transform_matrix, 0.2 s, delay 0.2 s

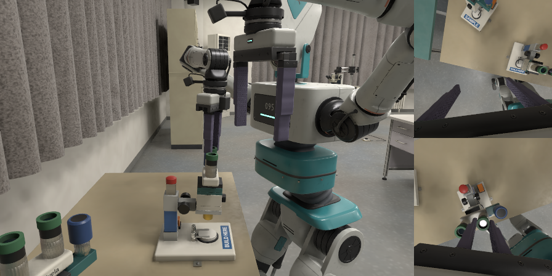R 357 9 1048, 5 -3 -100, -78 -62 -2, 33. L 400 330 1178, 0 0 -100, 0 -100 0, 128. Base. Camera 694 785 1284, -37 -90 -24, -92 38 0
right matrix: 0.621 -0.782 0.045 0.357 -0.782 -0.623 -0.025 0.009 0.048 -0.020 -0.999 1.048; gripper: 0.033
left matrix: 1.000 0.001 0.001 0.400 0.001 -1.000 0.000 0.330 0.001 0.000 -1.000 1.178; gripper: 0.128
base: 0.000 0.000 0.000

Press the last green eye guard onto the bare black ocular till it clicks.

right matrix: 0.621 -0.782 0.046 0.358 -0.782 -0.623 -0.025 0.009 0.048 -0.020 -0.999 1.038; gripper: 0.023
